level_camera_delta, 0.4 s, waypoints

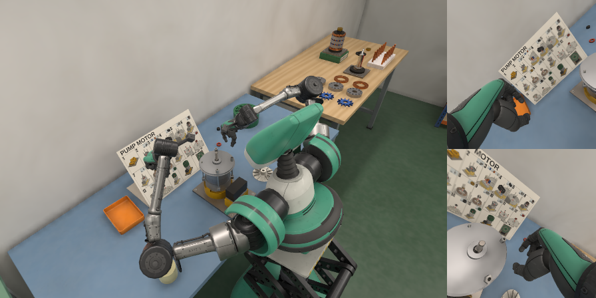R 1 814 963, 0 100 0, -63 0 78, 15, tips 15 26 124, 15 68 125, 6 44 75, -10 40 66, -21 39 60. L -247 760 737, 0 100 -1, 63 -1 -78, 14, tips 15 -27 124, 15 -68 126, 6 -44 74, -10 -40 66, -21 -40 59. Base. Camera 1056, -2 66 75, 100 3 0

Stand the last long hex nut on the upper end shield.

R499507532499448501499t500500500i500500500m500500500r500500500l500500500 L500500500500500500501t500500500i500500500m500500499r500500500l500500500 B500500500
